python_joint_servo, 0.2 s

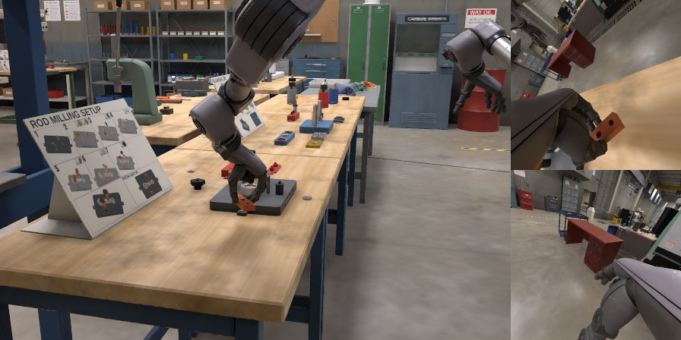R joints -6 2 123 141 96 -95, 419 -300 241, 34 -7 -94, -1 -100 6, 96, tips 15 -12 123, 26 105 124, 5 106 125, -16 106 122, -40 102 103. L joints -29 47 97 81 -52 -102, 259 437 77, 23 12 -97, -11 99 9, 22, tips 14 -26 124, 22 -63 126, 5 -64 124, -11 -40 59, -27 -38 54. Torso joints 737. Base. Camera -838 726 440, 93 -27 -25, -28 -96 0
right.servo_j([-0.102, 0.036, 2.151, 2.457, 1.682, -1.651])
right.gripper.move(0.096)
right.move_thumb(0.015, -0.012, 0.123)
right.move_index(0.026, 0.105, 0.124)
right.move_middle(0.005, 0.106, 0.125)
right.move_ring(-0.016, 0.106, 0.122)
right.move_little(-0.040, 0.102, 0.103)
left.servo_j([-0.502, 0.815, 1.695, 1.415, -0.916, -1.789])
left.gripper.move(0.022)
left.move_thumb(0.014, -0.026, 0.124)
left.move_index(0.022, -0.063, 0.126)
left.move_middle(0.005, -0.064, 0.124)
left.move_ring(-0.011, -0.040, 0.059)
left.move_little(-0.027, -0.038, 0.054)
torso.move(0.737)
base.move(0.000, 0.000, 0.000)

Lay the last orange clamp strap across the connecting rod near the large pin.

right.servo_j([-0.102, 0.034, 2.151, 2.454, 1.680, -1.651])
left.servo_j([-0.535, 0.798, 1.839, 1.227, -0.806, -1.471])
left.gripper.move(0.007)
left.move_thumb(0.019, -0.060, 0.110)
left.move_index(0.020, -0.043, 0.118)
left.move_middle(0.005, -0.049, 0.118)
left.move_ring(-0.011, -0.041, 0.058)
left.move_little(-0.027, -0.039, 0.052)
